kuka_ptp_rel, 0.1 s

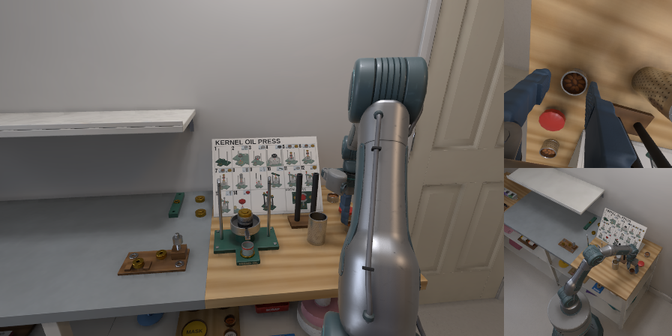R joints 22 29 96 0 54 -22, 554 -209 47, 0 0 -100, -1 100 0, 60. Torso joints 71. Base. Camera -180 167 515, 93 -8 -35, -9 -100 -1

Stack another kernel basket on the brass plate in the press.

PTP_REL {A1 0.00, A2 0.29, A3 0.20, A4 0.00, A5 -0.48, A6 0.00}
